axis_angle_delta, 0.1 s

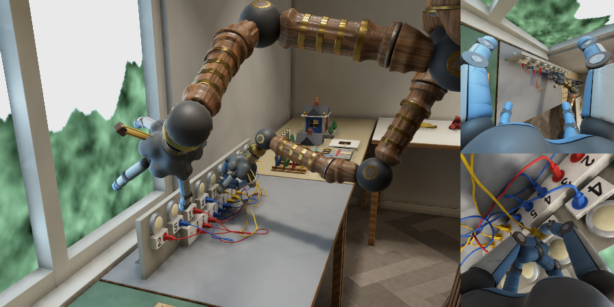R 836 -195 120, 64 1 -77, 77 1 64, 0, tips 0 19 150, 22 0 179, 0 -24 110, -22 0 179. L 704 455 439, 61 -61 -51, 56 -13 82, 195, tips 0 110 179, 110 0 179, 0 -110 179, -110 0 179. Base. Camera 186 1275 747, 37 -88 -29, -93 -38 -3

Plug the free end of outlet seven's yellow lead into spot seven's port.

right position: -0.7 0.1 -0.5; thumb: 0.0 0.4 -0.4; index: 0.0 0.0 0.0; middle: 0.0 -0.2 0.4; ring: 0.1 0.0 0.0
